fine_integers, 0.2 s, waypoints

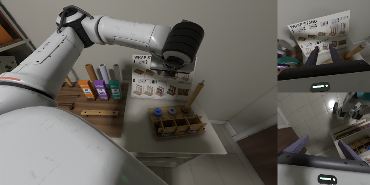R 340 -390 311, 0 0 -100, 0 100 0, 128. L 522 151 281, 67 26 -70, 36 -93 0, 45. Base. Head 34 45. Camera 138 46 526, 59 39 -71, 56 -83 0
34026,-39001,31144,3,-31415,-31,12800,52243,15100,28075,-27235,-5171,-11510,4458,0,0,0,5927,7862

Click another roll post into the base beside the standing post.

34010,-39010,31139,2,-31415,-9,12800,50785,20289,27783,-26797,-6002,-11252,4458,-15,1,-2,5923,7861
